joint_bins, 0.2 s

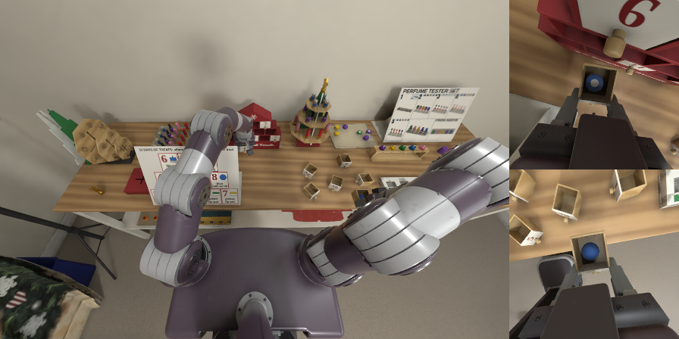R joints 60 8 48 100 40 21 -98, 275 -462 119, 26 0 -97, 1 -100 0, 52. L joints -17 50 17 67 -12 33 34, 594 51 101, 25 4 -97, 14 -99 0, 52. Torso joints 728. Base. Head 0 57. Camera 12 -2 791, 54 0 -84, 0 -100 0

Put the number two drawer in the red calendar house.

128 128 128 128 128 128 128 113 126 135 123 119 123 144 131 114 128 128 128 128 128 128
